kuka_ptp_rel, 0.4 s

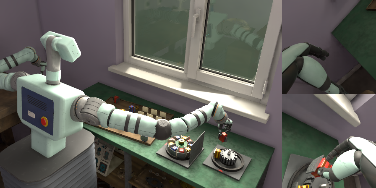R joints 39 78 -12 54 87 -70 30, 541 -682 904, 0 1 -100, 86 -51 0, 8, tips 14 25 104, 13 54 105, 5 38 52. L joints -32 75 55 128 104 -83 43, 357 457 970, 0 0 -100, -100 0 0, 81, tips 13 10 103, 18 -89 104, 3 -90 105. Torso joints 190. Base. Camera -666 -1014 1782, 71 50 -49, 58 -81 1

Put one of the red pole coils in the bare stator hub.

R: PTP_REL {A1 -0.59, A2 -1.91, A3 -0.24, A4 -2.24, A5 -1.68, A6 3.04, A7 -1.87}
R: GRIP(0.0)
